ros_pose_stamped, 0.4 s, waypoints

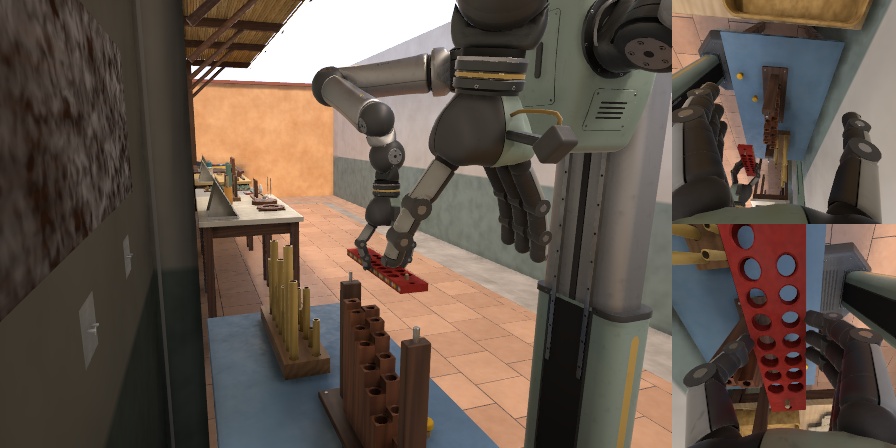R 330 -144 292, 0 1 -100, -100 2 0, 54, tips 0 -42 145, 23 29 146, 0 29 147, -23 30 147. L 476 355 461, -1 -17 -99, 100 -1 -1, 126, tips 0 76 145, 23 -74 147, 0 -74 147, -23 -74 147. Base. Camera 728 720 567, -30 -93 -20, -95 31 0
right_pose: {position: {x: 0.3305, y: -0.1444, z: 0.2923}, orientation: {x: -0.701, y: 0.713, z: 0.004, w: 0.005}}
right_gripper: {position: 0.0538}
right_thumb: {thumb_x: 0.0000, thumb_y: -0.0420, thumb_z: 0.1448}
right_index: {index_x: 0.0230, index_y: 0.0291, index_z: 0.1463}
right_middle: {middle_x: 0.0000, middle_y: 0.0295, middle_z: 0.1466}
right_ring: {ring_x: -0.0230, ring_y: 0.0299, ring_z: 0.1466}
left_pose: {position: {x: 0.4756, y: 0.3551, z: 0.4607}, orientation: {x: 0.707, y: 0.703, z: -0.064, w: 0.055}}
left_gripper: {position: 0.1261}
left_thumb: {thumb_x: 0.0000, thumb_y: 0.0757, thumb_z: 0.1449}
left_index: {index_x: 0.0230, index_y: -0.0741, index_z: 0.1465}
left_middle: {middle_x: 0.0000, middle_y: -0.0741, middle_z: 0.1465}
left_ring: {ring_x: -0.0230, ring_y: -0.0741, ring_z: 0.1465}
base: {forward: 0.0000, left: 0.0000, turn_left: 0.000}

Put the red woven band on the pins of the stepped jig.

right_pose: {position: {x: 0.3560, y: -0.0437, z: 0.3477}, orientation: {x: -0.701, y: 0.713, z: 0.006, w: 0.003}}
right_gripper: {position: 0.0383}
right_thumb: {thumb_x: 0.0000, thumb_y: -0.0257, thumb_z: 0.1427}
right_index: {index_x: 0.0230, index_y: 0.0198, index_z: 0.1443}
right_middle: {middle_x: 0.0000, middle_y: 0.0191, middle_z: 0.1444}
right_ring: {ring_x: -0.0230, ring_y: 0.0196, ring_z: 0.1444}
left_pose: {position: {x: 0.4755, y: 0.3564, z: 0.4605}, orientation: {x: 0.707, y: 0.703, z: -0.064, w: 0.055}}
base: {forward: 0.0000, left: -0.0001, turn_left: 0.000}
